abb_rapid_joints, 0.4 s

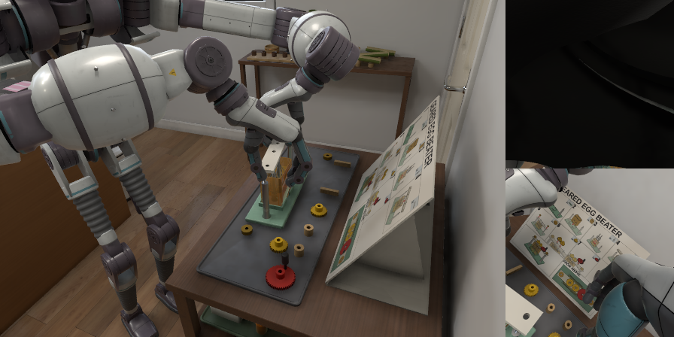R joints 100 32 -83 106 56 -67 47, 718 50 208, 0 -1 -100, 86 51 0, 38, tips 21 29 153, 34 87 155, 9 87 154. L joints 90 46 -71 96 115 -106 -101, 595 208 180, -3 -1 -100, 90 43 -3, 30, tips 22 -32 153, 33 -83 155, 9 -83 154. Torso joints 503. Base. Camera 1102 -402 605, -59 60 -54, 74 67 -6
T_ROB_R: MoveAbsJ [100.2,32.4,-83.1,106.3,56.5,-67.4,46.8], vmax, fine, tool0;
T_ROB_R: g_MoveTo 38.0;
T_ROB_R: Set_thumb [21.3,28.8,152.7];
T_ROB_R: Set_index [33.6,87.2,154.5];
T_ROB_R: Set_middle [8.9,87.1,154.2];
T_ROB_L: MoveAbsJ [89.8,46.5,-70.6,95.8,115.1,-106.1,-100.5], vmax, fine, tool0;
T_ROB_L: g_MoveTo 30.3;
T_ROB_L: Set_thumb [22.2,-32.5,153.1];
T_ROB_L: Set_index [33.4,-83.1,154.7];
T_ROB_L: Set_middle [9.1,-83.2,154.5];
Set_torso [503.1];
Set_base [0.0,0.0,0.0];

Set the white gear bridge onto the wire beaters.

T_ROB_R: MoveAbsJ [100.1,32.4,-83.1,106.3,56.4,-67.3,46.8], vmax, fine, tool0;
T_ROB_R: g_MoveTo 38.1;
T_ROB_R: Set_thumb [21.3,28.0,152.8];
T_ROB_R: Set_index [33.6,87.3,154.5];
T_ROB_R: Set_middle [9.6,87.1,154.2];
T_ROB_L: MoveAbsJ [91.8,45.9,-74.0,95.5,115.7,-106.5,-104.1], vmax, fine, tool0;
T_ROB_L: g_MoveTo 15.4;
T_ROB_L: Set_thumb [24.5,-55.4,147.0];
T_ROB_L: Set_index [32.6,-71.4,151.6];
T_ROB_L: Set_middle [8.6,-72.9,151.1];
Set_base [0.0,0.1,0.0];
